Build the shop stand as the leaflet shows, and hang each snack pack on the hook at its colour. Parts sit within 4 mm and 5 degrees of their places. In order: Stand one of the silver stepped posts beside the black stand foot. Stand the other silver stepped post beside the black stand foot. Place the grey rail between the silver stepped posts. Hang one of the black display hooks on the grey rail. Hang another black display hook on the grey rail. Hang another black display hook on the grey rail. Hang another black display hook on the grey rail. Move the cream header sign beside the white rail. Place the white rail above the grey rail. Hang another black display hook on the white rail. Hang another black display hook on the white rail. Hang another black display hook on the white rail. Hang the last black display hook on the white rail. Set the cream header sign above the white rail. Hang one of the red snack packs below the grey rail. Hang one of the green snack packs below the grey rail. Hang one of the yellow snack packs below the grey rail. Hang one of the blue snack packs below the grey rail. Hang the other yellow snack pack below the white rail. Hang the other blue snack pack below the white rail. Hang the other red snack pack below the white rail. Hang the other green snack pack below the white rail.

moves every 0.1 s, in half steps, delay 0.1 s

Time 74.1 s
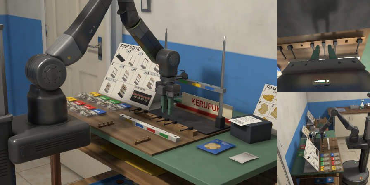C515 R527635682500600500562500422028e475501666

hold
R498500500
hold
hold
R498498500
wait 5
R498506500
R500514500500498500500
R500524500
R500532500
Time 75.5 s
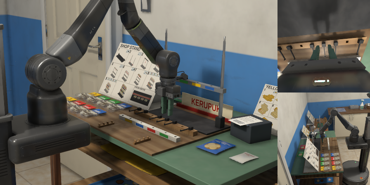C515 R527637682500600500563500422028e477503667

R498528500
R498516500
R498506500
hold
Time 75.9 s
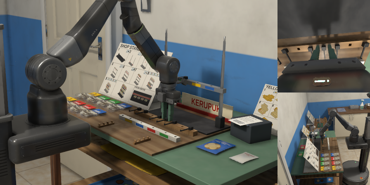C515 R527642682500600500563500422028e479506668

hold
R498498500500500500472
hold
hold
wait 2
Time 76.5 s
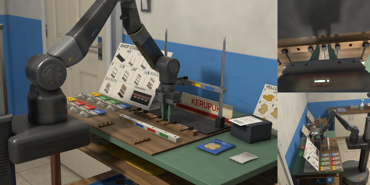C515 R527643682500600500563500422014e479506669

hold
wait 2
R498490498
R498478498
R500462500
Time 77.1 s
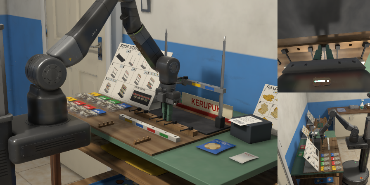C515 R527642682500600500563500422014e479505668

R504448503
R515434506
R527424512
R540418518
